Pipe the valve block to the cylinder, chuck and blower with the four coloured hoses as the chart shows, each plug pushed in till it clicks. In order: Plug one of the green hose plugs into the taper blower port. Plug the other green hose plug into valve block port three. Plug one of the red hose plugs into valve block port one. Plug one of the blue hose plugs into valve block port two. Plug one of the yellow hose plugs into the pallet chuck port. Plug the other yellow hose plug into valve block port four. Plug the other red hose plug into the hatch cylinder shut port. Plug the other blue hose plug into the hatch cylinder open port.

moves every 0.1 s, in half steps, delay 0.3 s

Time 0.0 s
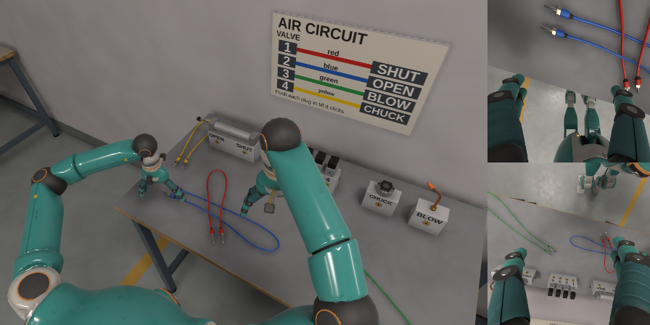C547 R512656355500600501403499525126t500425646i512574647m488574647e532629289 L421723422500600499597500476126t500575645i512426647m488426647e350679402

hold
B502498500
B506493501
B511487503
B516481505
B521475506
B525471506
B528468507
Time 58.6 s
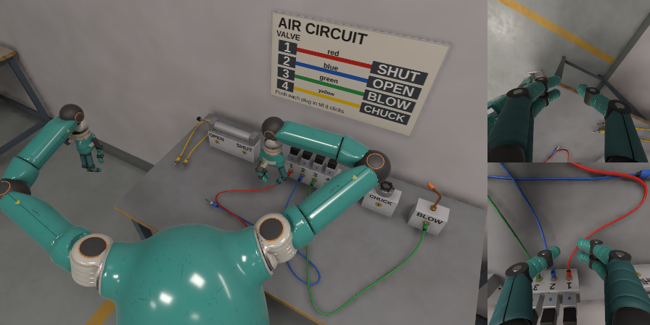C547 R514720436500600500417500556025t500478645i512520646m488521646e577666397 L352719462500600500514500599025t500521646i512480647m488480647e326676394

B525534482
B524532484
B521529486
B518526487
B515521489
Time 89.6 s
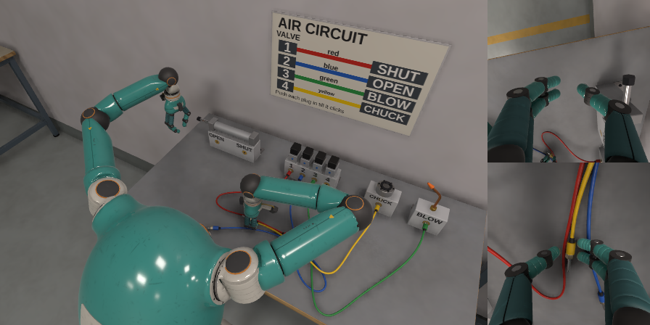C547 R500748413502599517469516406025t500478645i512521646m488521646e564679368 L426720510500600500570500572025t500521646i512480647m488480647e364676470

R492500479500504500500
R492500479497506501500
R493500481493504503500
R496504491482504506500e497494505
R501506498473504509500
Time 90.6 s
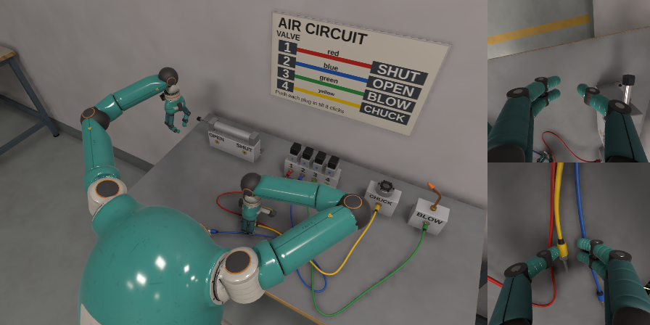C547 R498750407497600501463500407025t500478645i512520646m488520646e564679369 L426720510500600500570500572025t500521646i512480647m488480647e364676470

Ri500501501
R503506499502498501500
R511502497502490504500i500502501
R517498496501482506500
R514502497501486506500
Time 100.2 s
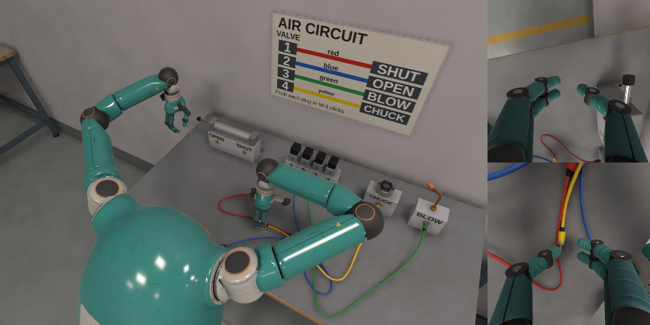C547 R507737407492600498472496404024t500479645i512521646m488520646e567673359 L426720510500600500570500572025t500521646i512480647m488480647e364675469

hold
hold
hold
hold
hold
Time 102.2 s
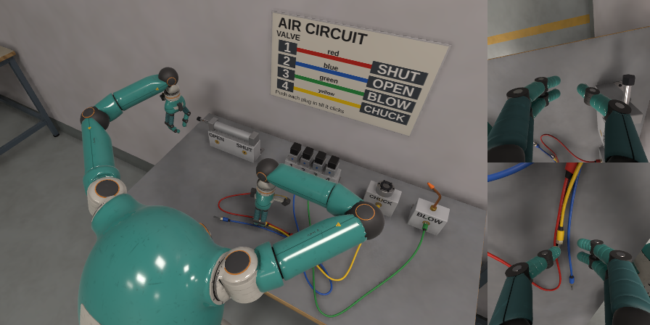C547 R507737407492600498472496404024t500479645i512521646m488520646e567673359 L426720510500600500570500572025t500521646i512480647m488480647e364675469

hold
hold
hold
hold
hold
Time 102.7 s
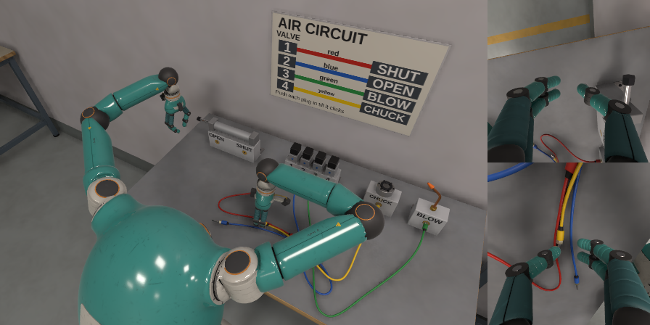C547 R507737407492600498472496404024t500479645i512521646m488520646e567673359 L426720510500600500570500572025t500521646i512480647m488480647e364675469

hold
hold
hold
hold
hold
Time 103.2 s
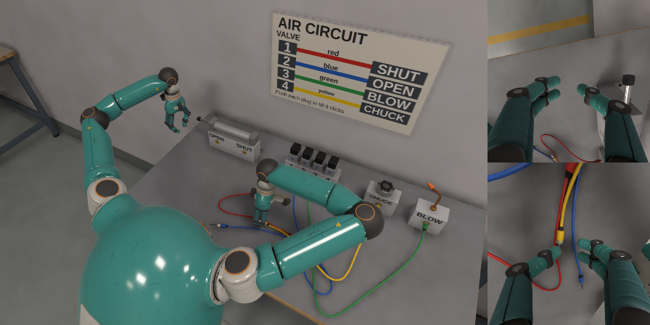C547 R507737407492600498472496404024t500479645i512521646m488520646e567673359 L426720510500600500570500572025t500521646i512480647m488480647e364675469

hold
hold
hold
hold
hold
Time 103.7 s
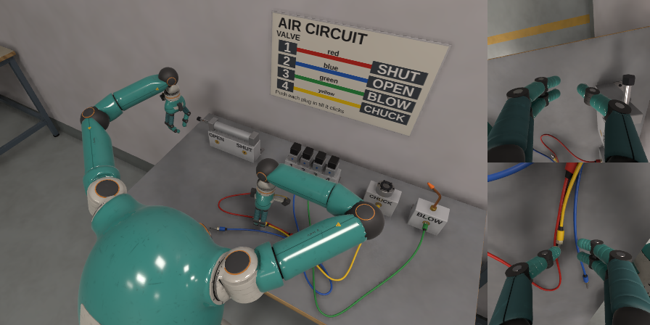C547 R507737407492600498472496404024t500479645i512521646m488520646e567673359 L426720510500600500570500572025t500521646i512480647m488480647e364675469

hold
hold
hold
hold
hold
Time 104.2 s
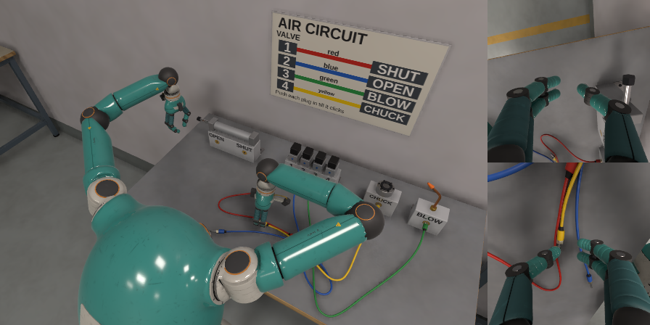C547 R507737407492600498472496404024t500479645i512521646m488520646e567673359 L426720510500600500570500572025t500521646i512480647m488480647e364675469

hold
hold
hold
hold
hold
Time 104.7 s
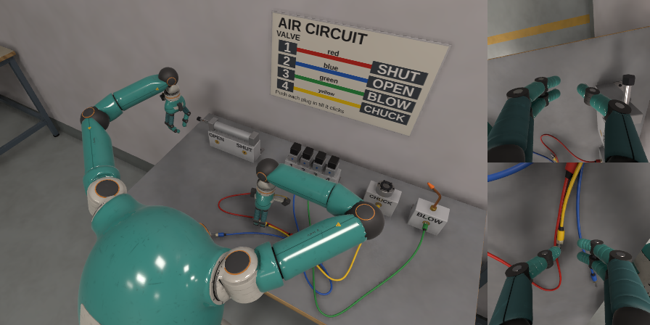C547 R507737407492600498472496404024t500479645i512521646m488520646e567673359 L426720510500600500570500572025t500521646i512480647m488480647e364675469

hold
hold
hold
hold
hold
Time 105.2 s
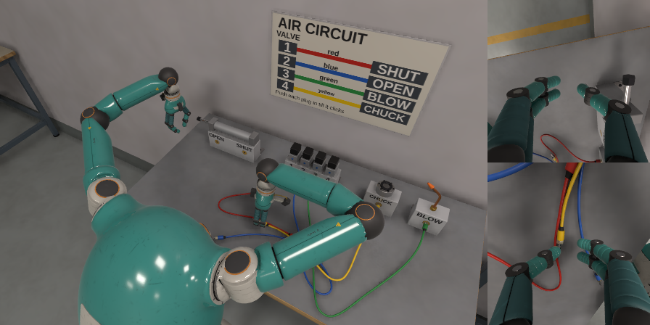C547 R507737407492600498472496404024t500479645i512521646m488520646e567673359 L426720510500600500570500572025t500521646i512480647m488480647e364675469

hold
hold
hold
R506510506501512498500t500502500i500498500m500498500
R514520511500524496500i500499500
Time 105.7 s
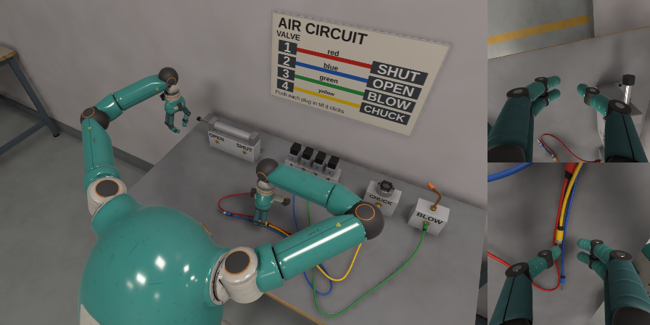C547 R507737407492600498472496404024t500479645i512521646m488520646e567673359 L426720510500600500570500572025t500521646i512480647m488480647e364675469

R516530512499528497500t500508497i500494498m500493498
R516534512501526498500t500501500i500499500m500499500
R510536506501516498500t500507498i500495499m500495499
R503534502t500497502i500501501m500502501
R500528500t500502500i500498500m500498500
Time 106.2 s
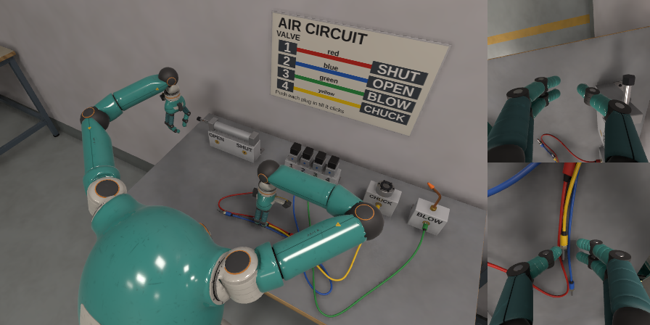C547 R510742409494600499456496410017t500483644i512518645m488517646e567676359 L426720510500600500570500572025t500521646i512480647m488480647e364675469

R500520500500500500500t500496502i500502501m500503501
R499510497i500501501
hold
R500500500m500501500
hold
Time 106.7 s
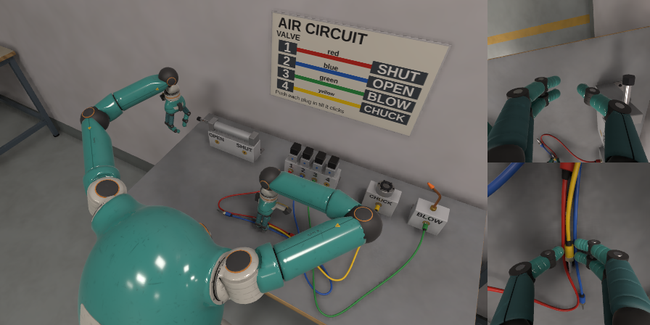C547 R511750410494600499452497412016t500483645i512517646m488516646e568680360 L426720510500600500570500572025t500521646i512480647m488480647e364675469

hold
hold
hold
hold
hold
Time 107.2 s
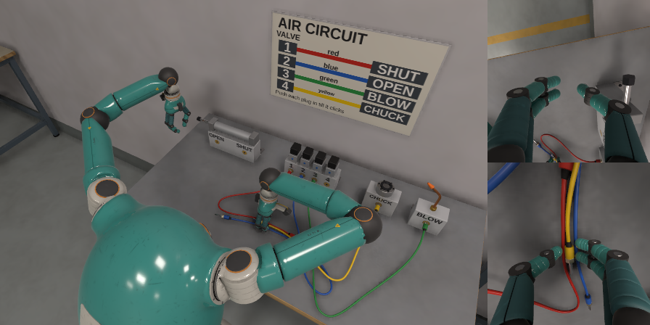C547 R511750410494600500452497412019t500481646i512518647m488518646e568680360 L426720510500600500570500572025t500521646i512480647m488480647e364675469

hold
hold
hold
hold
hold
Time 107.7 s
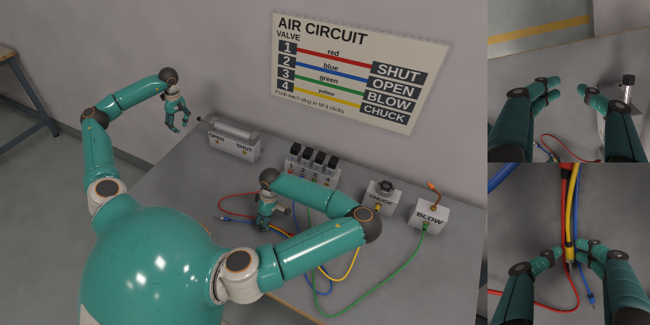C547 R511750410494600500452497412019t500481646i512518647m488518646e568680360 L426720510500600500570500572025t500521646i512480647m488480647e364675469

hold
hold
hold
Rt500506500i500495500m500496500
R500502500
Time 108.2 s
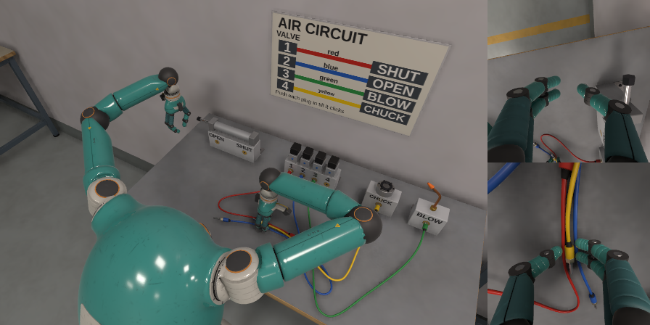C547 R511750410494600500452497412019t500481646i512518647m488518646e568680360 L426720510500600500570500572025t500521646i512480647m488480647e364675469

Rt500506500i500495500m500495500
Rt500506499i500494499m500495500
Rt500507499i500494499m500498500
Rt500503499i500493499m500500499
Rt500507497i500495498m500495498
Rt500514493i500489495m500489496
